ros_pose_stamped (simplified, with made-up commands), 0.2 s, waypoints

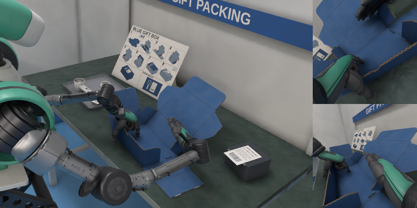R 569 -82 69, -36 67 -65, 72 65 26, 30, tips 56 104 74, 27 143 96, 4 153 102, -18 145 98, -40 124 84. L 484 64 22, -13 -1 -99, -99 -1 13, 66, tips 17 9 122, 15 -100 125, 6 -44 74, -10 -40 66, -21 -39 59. Base. Camera -33 -926 817, 48 73 -49, 85 -52 6
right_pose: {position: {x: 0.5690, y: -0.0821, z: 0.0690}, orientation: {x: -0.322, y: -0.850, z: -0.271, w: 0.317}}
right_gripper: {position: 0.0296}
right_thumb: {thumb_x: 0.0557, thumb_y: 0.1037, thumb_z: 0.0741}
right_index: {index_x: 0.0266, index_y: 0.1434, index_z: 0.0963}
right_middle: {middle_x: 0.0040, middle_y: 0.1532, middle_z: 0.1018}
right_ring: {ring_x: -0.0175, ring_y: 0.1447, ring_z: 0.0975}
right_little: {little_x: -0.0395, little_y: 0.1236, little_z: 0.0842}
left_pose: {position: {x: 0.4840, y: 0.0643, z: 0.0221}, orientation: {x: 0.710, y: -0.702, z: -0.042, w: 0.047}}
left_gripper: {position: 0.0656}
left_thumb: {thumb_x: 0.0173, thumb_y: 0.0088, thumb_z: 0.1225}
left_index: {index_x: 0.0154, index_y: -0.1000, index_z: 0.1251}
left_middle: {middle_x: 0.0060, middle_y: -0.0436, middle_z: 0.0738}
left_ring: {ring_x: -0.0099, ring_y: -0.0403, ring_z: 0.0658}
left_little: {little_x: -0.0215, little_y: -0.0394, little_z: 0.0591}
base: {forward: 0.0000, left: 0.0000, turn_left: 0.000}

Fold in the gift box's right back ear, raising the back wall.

right_pose: {position: {x: 0.5551, y: -0.0890, z: 0.0576}, orientation: {x: -0.271, y: -0.885, z: -0.266, w: 0.269}}
right_gripper: {position: 0.0297}
right_thumb: {thumb_x: 0.0558, thumb_y: 0.1037, thumb_z: 0.0742}
right_index: {index_x: 0.0266, index_y: 0.1437, index_z: 0.0960}
right_middle: {middle_x: 0.0040, middle_y: 0.1532, middle_z: 0.1017}
right_ring: {ring_x: -0.0176, ring_y: 0.1448, ring_z: 0.0974}
right_little: {little_x: -0.0397, little_y: 0.1229, little_z: 0.0851}
left_pose: {position: {x: 0.4814, y: 0.0663, z: 0.0095}, orientation: {x: 0.710, y: -0.700, z: -0.056, w: 0.053}}
left_gripper: {position: 0.0504}
left_thumb: {thumb_x: 0.0169, thumb_y: 0.0079, thumb_z: 0.1227}
left_index: {index_x: 0.0163, index_y: -0.0913, index_z: 0.1269}
left_middle: {middle_x: 0.0061, middle_y: -0.0442, middle_z: 0.0732}
left_ring: {ring_x: -0.0100, ring_y: -0.0404, ring_z: 0.0654}
left_little: {little_x: -0.0212, little_y: -0.0394, little_z: 0.0587}
base: {forward: -0.0001, left: -0.0001, turn_left: 0.000}
